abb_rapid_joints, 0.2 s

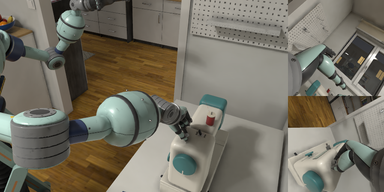R joints 106 47 -120 83 105 -27 -45, 696 -273 297, 42 -20 -88, 43 90 0, 6, tips 15 31 124, 16 62 126, 6 44 68, -10 42 60. L joints 42 31 0 115 79 -51 59, 555 174 632, 15 -99 -2, -92 -13 -38, 96, tips 15 12 123, 21 -106 124, 4 -106 125, -13 -107 122. Torso joints 466. Camera 390 -830 881, 23 79 -57, 96 -28 0
T_ROB_R: MoveAbsJ [105.5,47.1,-120.4,82.8,105.3,-27.3,-44.8], vmax, fine, tool0;
T_ROB_R: g_MoveTo 6.4;
T_ROB_R: Set_thumb [15.2,31.4,124.5];
T_ROB_R: Set_index [15.6,62.2,126.0];
T_ROB_R: Set_middle [6.4,43.5,67.6];
T_ROB_R: Set_ring [-10.2,41.6,60.4];
T_ROB_L: MoveAbsJ [42.2,31.4,0.4,115.3,78.7,-50.8,58.6], vmax, fine, tool0;
T_ROB_L: g_MoveTo 96.0;
T_ROB_L: Set_thumb [15.0,12.0,123.1];
T_ROB_L: Set_index [21.1,-105.6,124.2];
T_ROB_L: Set_middle [4.0,-106.2,125.3];
T_ROB_L: Set_ring [-12.6,-106.9,121.5];
Set_torso [465.7];

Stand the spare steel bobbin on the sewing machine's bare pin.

T_ROB_R: g_MoveTo 6.5;
T_ROB_R: Set_thumb [15.2,30.4,124.5];
T_ROB_R: Set_index [15.6,63.2,126.0];
T_ROB_R: Set_middle [6.3,43.6,67.7];
T_ROB_R: Set_ring [-10.2,41.6,60.5];
